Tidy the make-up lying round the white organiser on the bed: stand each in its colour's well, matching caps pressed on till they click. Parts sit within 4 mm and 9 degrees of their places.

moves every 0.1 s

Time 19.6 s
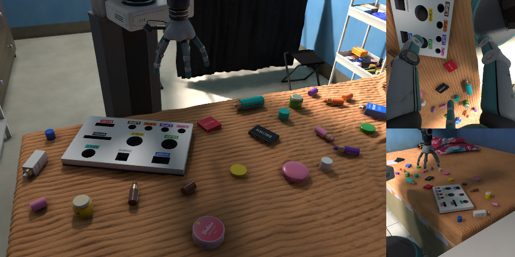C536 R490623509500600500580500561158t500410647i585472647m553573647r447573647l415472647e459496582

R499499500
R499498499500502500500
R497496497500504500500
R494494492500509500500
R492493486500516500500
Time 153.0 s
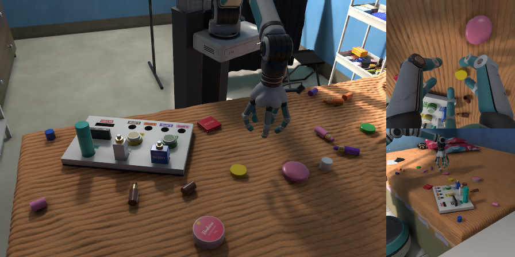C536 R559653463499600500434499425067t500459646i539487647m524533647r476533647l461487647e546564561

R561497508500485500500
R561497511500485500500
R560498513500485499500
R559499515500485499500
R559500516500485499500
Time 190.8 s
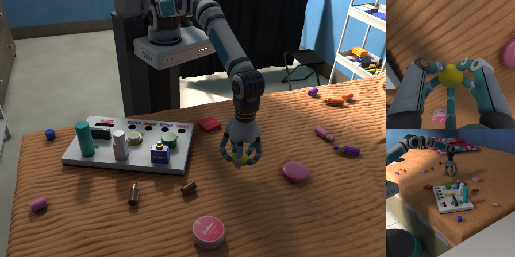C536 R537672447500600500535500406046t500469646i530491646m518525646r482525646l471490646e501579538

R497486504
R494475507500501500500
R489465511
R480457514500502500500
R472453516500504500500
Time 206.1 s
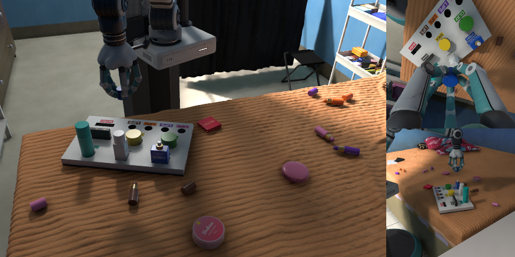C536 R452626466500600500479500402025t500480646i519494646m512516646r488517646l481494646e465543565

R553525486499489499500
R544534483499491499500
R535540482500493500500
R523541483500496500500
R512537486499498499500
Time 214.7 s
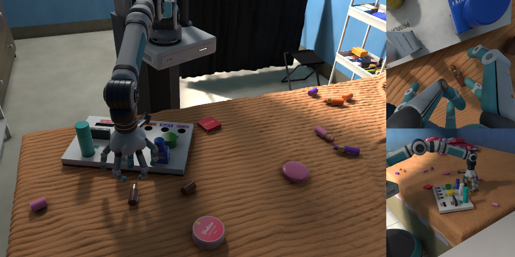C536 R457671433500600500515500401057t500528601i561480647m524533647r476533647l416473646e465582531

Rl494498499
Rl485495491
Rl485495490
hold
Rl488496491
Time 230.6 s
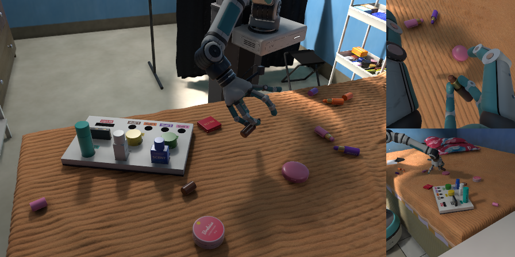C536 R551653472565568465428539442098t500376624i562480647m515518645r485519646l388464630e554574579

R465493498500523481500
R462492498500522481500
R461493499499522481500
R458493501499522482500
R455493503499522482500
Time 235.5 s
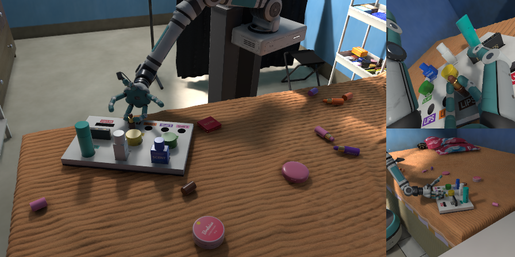C536 R447666498488513402506599512098t500376623i562480647m515518645r485519646l388464630e517589602

hold
Rm504507499r496507499
Rm504507499r495508499
Rm506511501r494510501
Rm506509502
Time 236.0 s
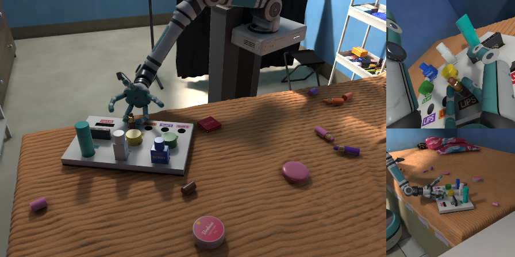C536 R447666498488513402506599512113t500376623i562480647m521527644r478528645l388464630e517589602

Rm506509503r497505502
Rm506510503r499501501
Rm506511503
Rm505510502
Rm501507500
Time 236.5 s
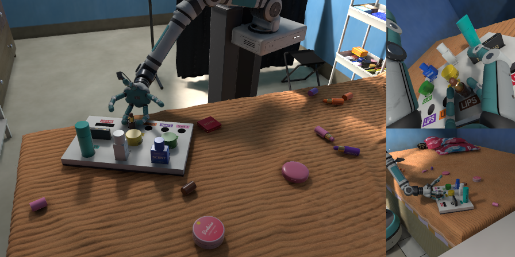C536 R447666498488513402505599513125t500376623i562480647m528537648r475532647l388464630e517589602

Rm497502498
Rm496499497
R501498506
R502494512
R502487518m499501500
R504480520500499501500m499500500
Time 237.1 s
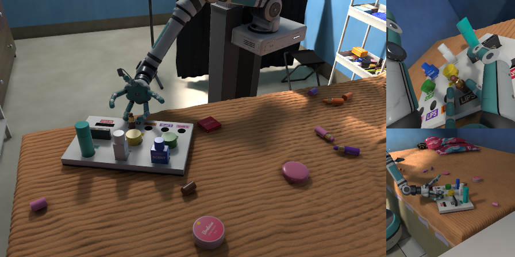C536 R447664502487513402506599513123t500376623i562480647m524536645r475532647l388464630e517585604

R510471516501496504500r501500500
R519464509502493507500
R534464499503488510500
R546467491504484513500
R553473486504483515500
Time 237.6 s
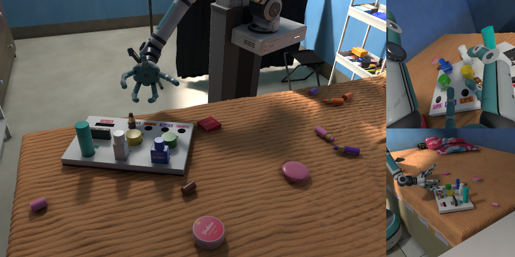C536 R461647505502517401488598516123t500376623i562480647m524536645r476532647l388464630e524569608

R555479485503482516500r500501500
R557484484503482516500
R557486485503481516500
R557488487502481516500
R557491489501481516500
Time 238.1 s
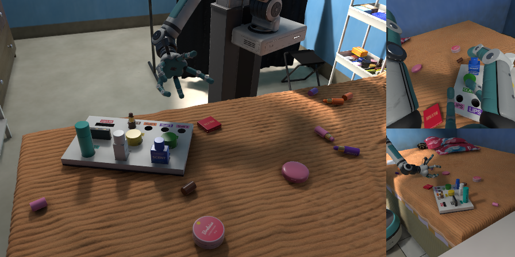C536 R493638497528527408454588512123t500376623i562480647m524536645r476533647l388464630e536558606

R558493491501480516500
R558494493500480517500
R558495496500479517500
R558496498499479516500
R557497500498479516500
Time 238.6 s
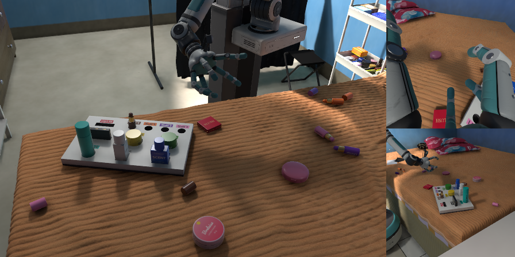C536 R525636494550540423428568489123t500376623i562480647m523536645r476533647l388464630e548551604

R556498502498478516500
R555499504498477516500
R554500506497477516500
R552501509496477516500
R551502511495476515500
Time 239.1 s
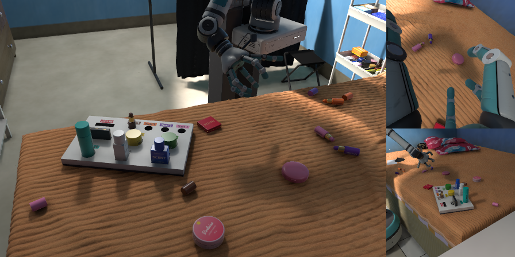C536 R556637497563554445423542453123t500376623i562480647m523536645r476533647l388464630e559546604

R550502513495476515500
R548502514495476515500
R546502515494475514500
R544504517494474514500
R541504518494474514500
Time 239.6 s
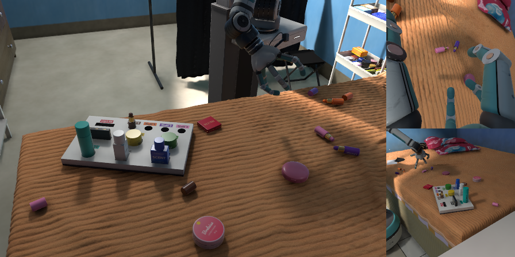C536 R582639505566568469446515417123t500376623i562480647m523536645r476533647l388464630e570542605

R540504518493474513500
R538504519493474512500
R536504520493474512500
R533504520492473512500
R531505520492473511500
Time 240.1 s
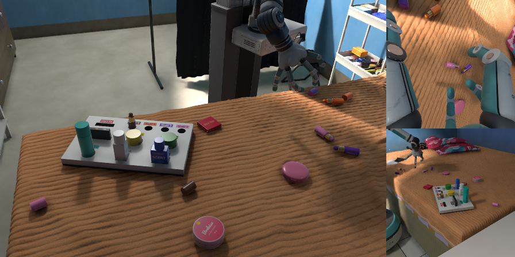C536 R602642516558581490492494401123t500376623i562480647m523536645r476533647l388464630e580539608

R529505520493473511500
R528505520493472511500
R526505519493472510500
R525505519493472509500
R523505519492472509500
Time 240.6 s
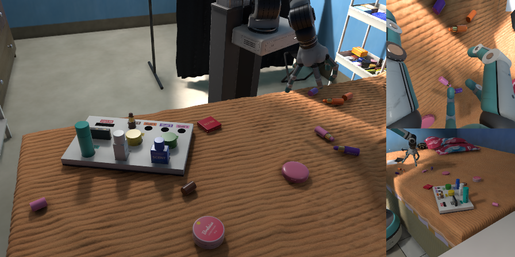C536 R617646527542591505546484413123t500376623i562480647m523536645r476533647l388464630e588537611

R522506518492472509500
R521506517493472508500
R520507516493472508500
R519508516493472508500
R519508515493471508500
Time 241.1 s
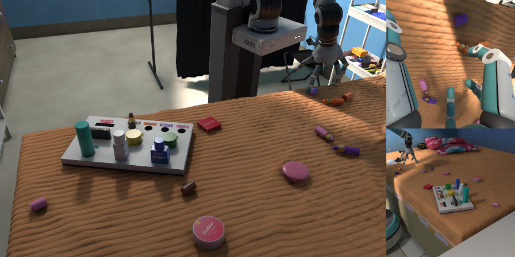C536 R628651536522597509586485452123t500376623i562480647m523536645r476533647l388464630e595536614

R519510515493471508500
R518512515494472507500
R518516514494472507500
R517521514494472506500
R514527514495476505500
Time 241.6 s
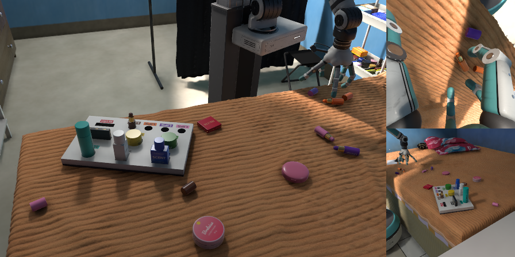C536 R638659543504600504600496506123t500376623i562480647m523536645r476533647l388464630e602537616

R509530512496482503500
R504525508498490502500
R500516504
R499508502
R499502501500500499500
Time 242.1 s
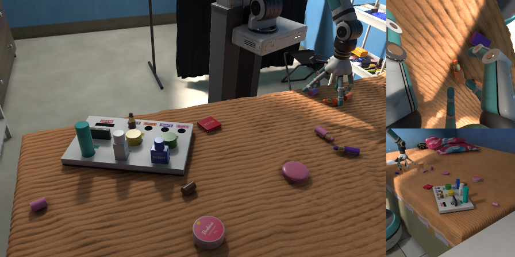C536 R641671547500600501597500524123t500376623i562480647m523536645r476533647l388464630e606539612

hold
hold
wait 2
R498499500
hold
R498499500
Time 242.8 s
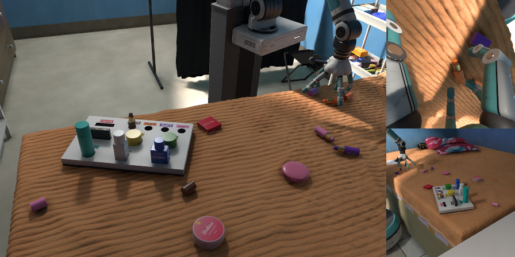C536 R641671547500600501597499524123t500376623i562480647m523536645r476533647l388464630e606539612

hold
hold
hold
R499496502500502500500
R497494503500505500500
R495494505500509500500
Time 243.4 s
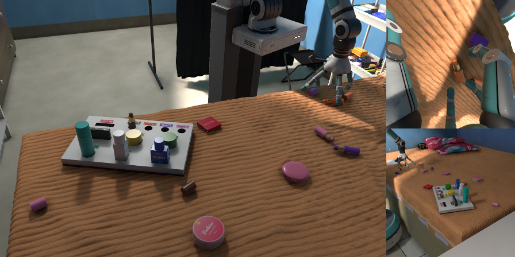C536 R640669547500600501598500519123t500376623i562480647m523536645r476533647l388464630e605538614

R494496507500514501500
R493498508499516501500
R493501508499515500500
R495504506500511500500
R497505503500506500500
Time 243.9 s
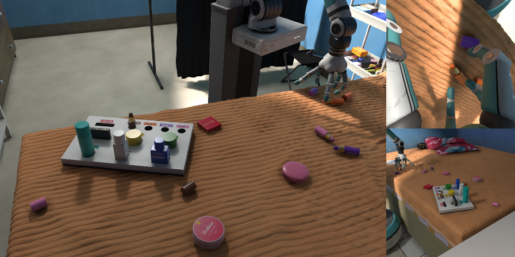C536 R637670551499600500600501494123t500376623i562480647m523536645r476533647l388464630e603537616

hold
R499500501500501500500
hold
hold
Rt500503503i510497500m500498501
Rt500499500i512496499m500497501
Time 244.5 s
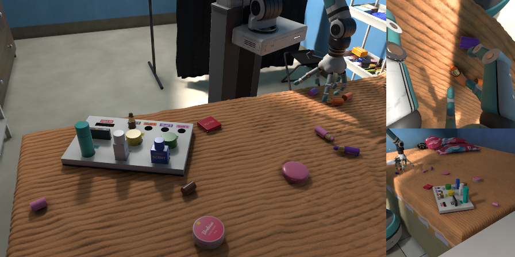C536 R637671551499600500600501493123t500376624i563479647m523536645r476533647l388464630e604537616

Ri518494496
Rt500499499i518494495
Rt500502501i518494494
Rt500504503i517495493
Rt500504502i515496493
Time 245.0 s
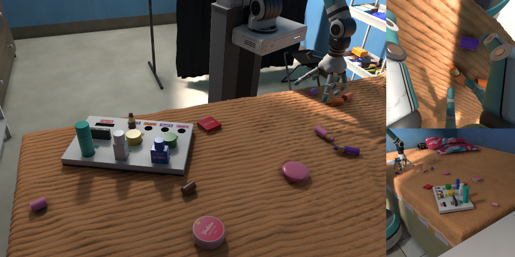C536 R637671551499600500600501493120t500378625i589471641m523533646r476533647l388464630e604537616

Rt500503501i511497494
Rt500495495i508497496
Rt500493495i506498497
Rt500493495
Rt500494494i505498497
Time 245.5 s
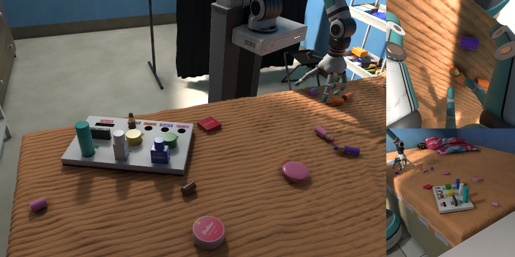C536 R637671551499600500600501493119t500379626i601467635m523533646r476533647l388464630e604537616

R499500501t500496497i505498498
R499504501i505498497
R499509500i505498497
R499516500500500499500i505498496
R499520500
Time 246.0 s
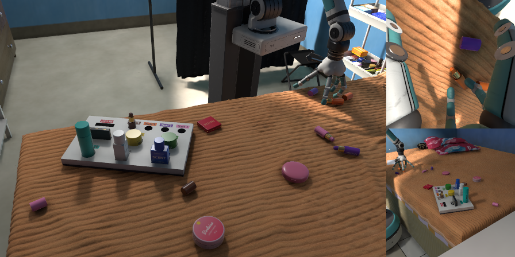C536 R637675551500600500600500493122t500376623i607465632m523533646r476533647l388464630e605538613

R499519501i505499497
R499515501
R499511501
R500507500
R499503500
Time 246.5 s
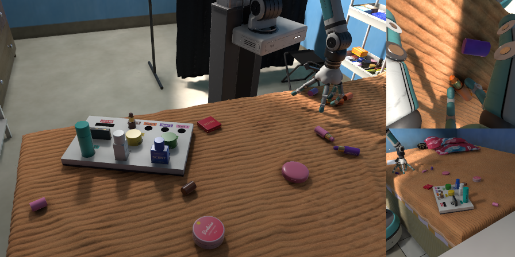C536 R637683551500600500600500493122t500376623i612464629m523533646r476533647l388464630e607541608

R499501500
hold
hold
Rm495492501r506491500
Rm496493502r505493501
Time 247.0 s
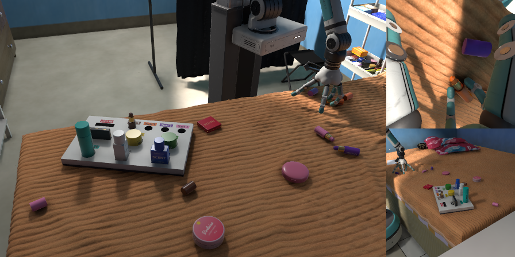C536 R637684551500600500600500493117t500376623i612464629m522531647r478530647l388464630e607542608

Rm495493501r505493501
Rm494491499r506492499
Rr505493499
Rm496494499
Rm497496499r503496499
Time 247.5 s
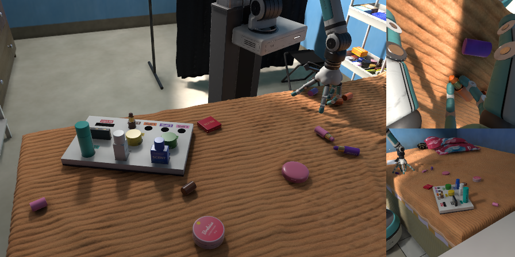C536 R637684551500600500600500493102t500376623i612464629m516521647r484521647l388464630e607542608

Rm495496499r504496499
Rm493496498r506495499
Rm492497498r507496499
Rm492498498r508498498
Rm491500498r509500498
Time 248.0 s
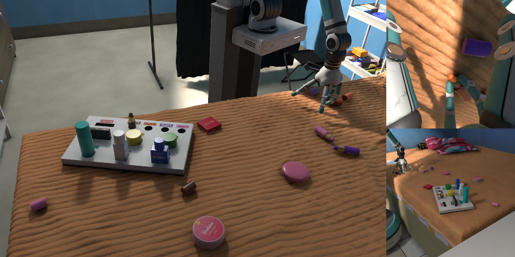C536 R637684551500600500600500493098t500376623i612464629m515518647r485518647l388464630e607542608

R500498500
R500494500
R499488501
R499480501
R499474500
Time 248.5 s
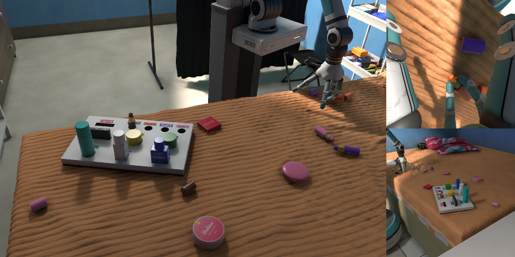C536 R637677551500600500600500493099t500376623i612464629m515519647r485518647l388464630e606539611

R499476500
R499482500
R500490500
hold
hold
hold
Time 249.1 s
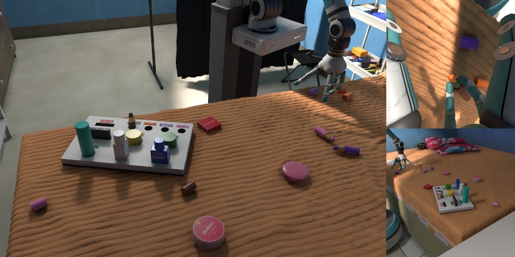C536 R637671551500600500600500493099t500376623i612464629m515519647r485518647l388464630e603537616

R495495498500500501500
R490491494500500502500
R480490487499499505500
R468492481498499508500
R457494475497499511500
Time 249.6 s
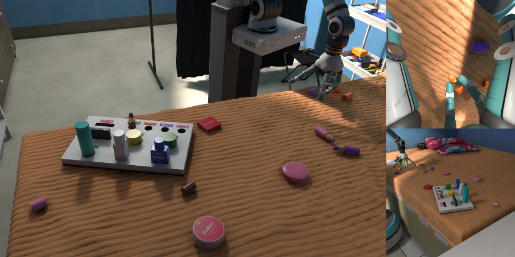C536 R628667546493600499600507494099t500376623i612464629m515519647r485518647l388464630e602537616

R450495472497498513500
R446496471497498514500
R445496471496499515500
R444496473496499515500
R444496474497499515500
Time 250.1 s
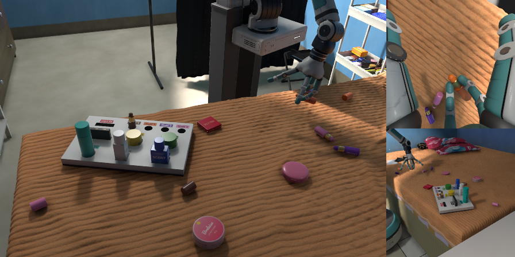C536 R599665530468595493595532495099t500376623i612464629m515519647r485518647l388464630e598539609

R443495475497499515500
R443495477497499515500
R443493477497499515500
R442493478497499516500
R442492480498498516500
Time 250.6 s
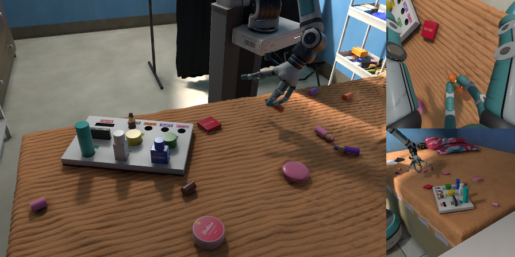C536 R567662517444582488583556495099t500376623i612464629m515519647r485518647l388464630e592543600

R442492481498498515500
R441491482498498516500
R441490483498498516500
R441490485498498516500
R441490486498497516500
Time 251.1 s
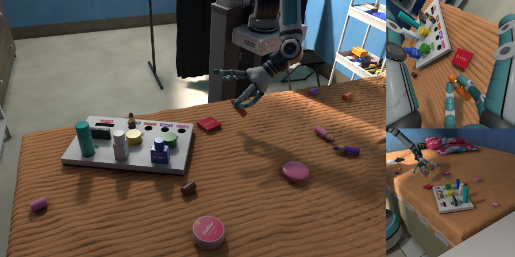C536 R534657507424563484564577496099t500376623i612464629m515519647r485518647l388464630e584549593

R441490487498496516500
R441490487499496516500
R441491489499496517500
R440492490499496517500
R440493492500495517500
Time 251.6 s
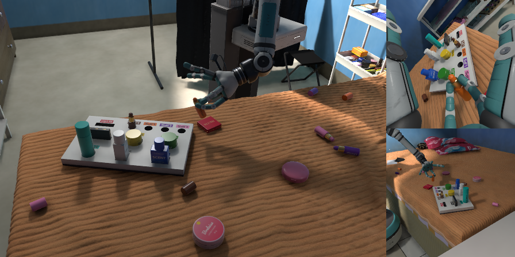C536 R501651500410537478539592498099t500376623i612464629m515519647r485518647l388464630e573557586

R440495493500494517500
R441498495500493517500
R443502497501492517500
R451508499502492515500
R461513500501493512500
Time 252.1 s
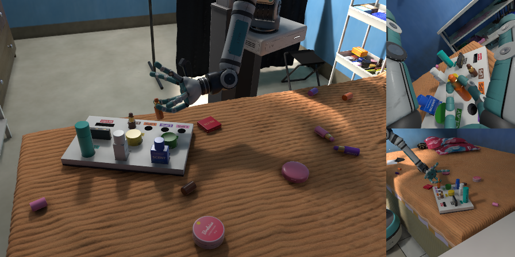C536 R469651497406510467510599504099t500376623i612464629m515519647r485518647l388464630e556570581

R476514501500495508500
R489512502500497504500
R497506501
hold
hold
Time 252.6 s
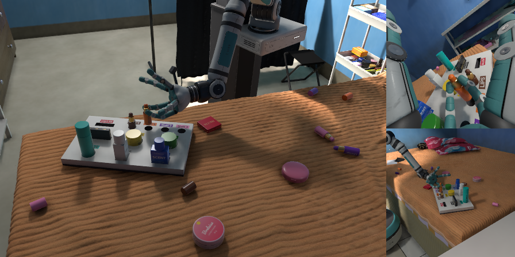C536 R463656496407504462502600504099t500376623i612464629m515519647r485518647l388464630e551576579

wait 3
R501499502
hold
R501498501
hold
hold
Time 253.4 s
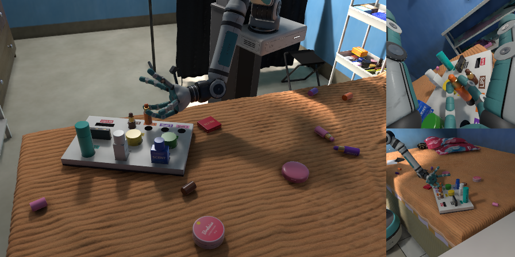C536 R463656497407504462502600504099t500376623i612464629m515519647r485518647l388464630e551576579

R500505501499500501500
R501511501
R501514501499500501500
R501512501
R500511501
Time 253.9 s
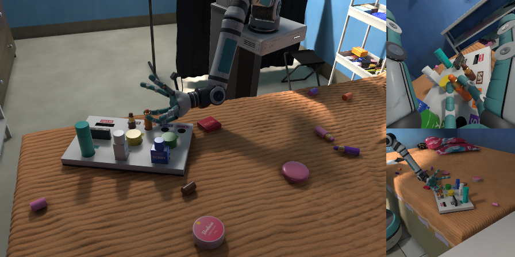C536 R463662497407502462501600503099t500376623i612464629m515519647r485518647l388464630e550580577

R500509500
R498507500501500497500
R496505500503500493500
R497503500503500492500
R499503500502500493500
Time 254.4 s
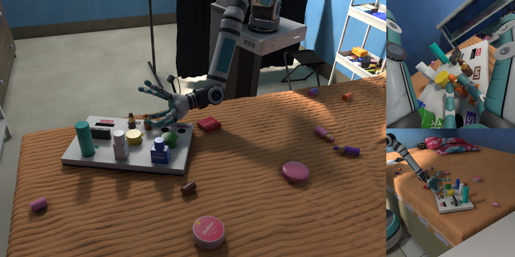C536 R462666496408511463510599507099t500376623i612464629m515519647r485518647l388464630e549581577

hold
R500499501501500499500
hold
hold
Rm505508500r495508500
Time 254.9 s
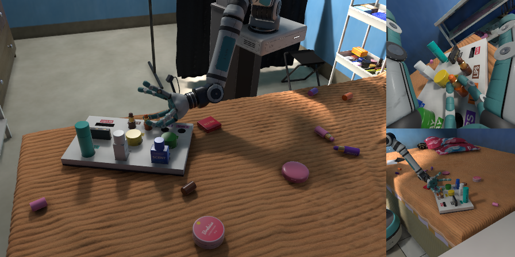C536 R462666496408514463512599508099t500376623i612464629m515519647r485518647l388464630e549580578

Rm505506499r495506499
Rm505507499r495507499
Rm505507499r495507499
Rm506509500r494509500
hold
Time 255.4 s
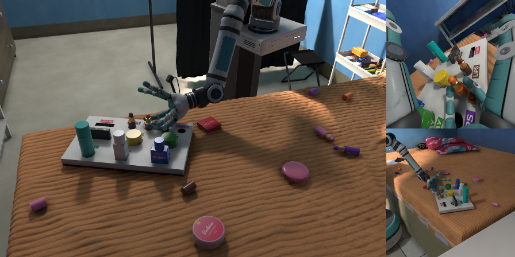C536 R462667496408514463512599508117t500376623i612464629m523530646r477529646l388464630e549580578

Rm503505501r498505501
hold
Rm500501500
Rr500501500
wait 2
R505496502
R511493505
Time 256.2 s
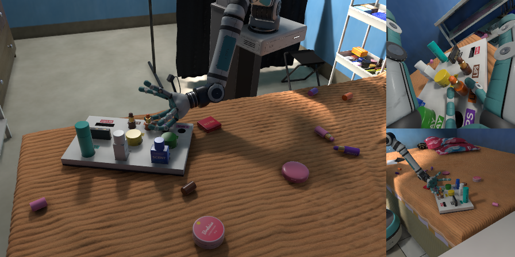C536 R463666497408514463512599508122t500376623i612464629m524533646r476533647l388464630e550579578

R516488507
R519484507499501499500
R521482503497506497500
R524481497495511495500
R529485493493514492500
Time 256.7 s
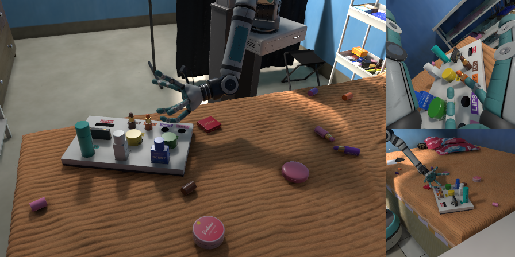C536 R475657498406517472518598500122t500376623i612464629m524533646r476533647l388464630e558571579

R536491492492516489500
R542496491493516487500
R546502490494515485500
R550507489494513484500
R552509489495512483500
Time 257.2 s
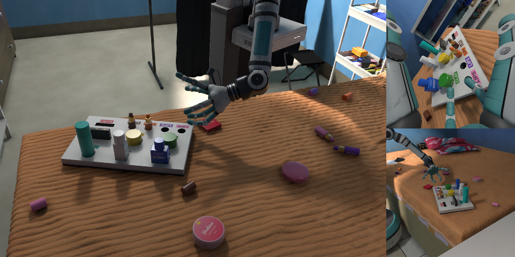C536 R500659492409540494540589480122t500376623i612464629m524533646r476533647l388464630e571571575

R554509489496510482500
R555510489496508482500
R556510489497507483500
R556510489498505483500
R557509489498504482500
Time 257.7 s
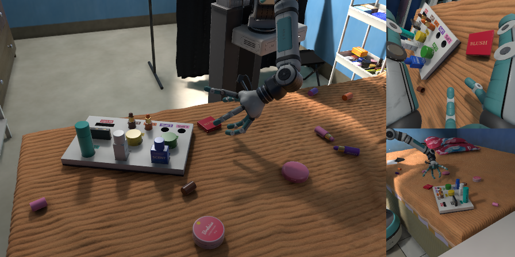C536 R531666486426567502564571469122t500376623i612464629m524533646r476533647l388464630e581573573

R557508490498503483500
R558507490498503483500
R558505491498502483500
R558504491499501483500
R558503492499501484500
